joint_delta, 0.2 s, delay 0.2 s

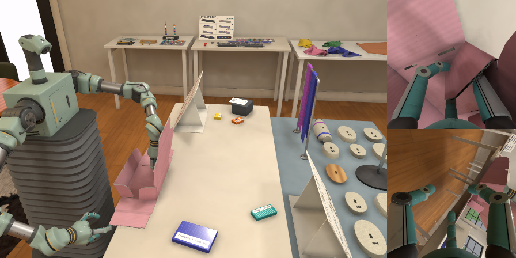R joints 5 74 -44 90 -42 52 65, 364 -348 -24, 33 80 -50, 37 38 85, 72, tips 0 -44 147, 38 22 147, -38 22 146. L joints 81 10 -102 77 -122 90 47, 524 17 16, -1 1 -100, 99 10 -1, 0, tips 0 3 145, 11 -4 145, -6 -5 145. Torso joints 348. Base. Camera 896 -1204 942, -13 86 -48, 99 14 -2

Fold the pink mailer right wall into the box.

R543523511532473529499507t500495500i503501500m497502500 L479490494462515495468500t500491495i486506493m512509492 B500500500
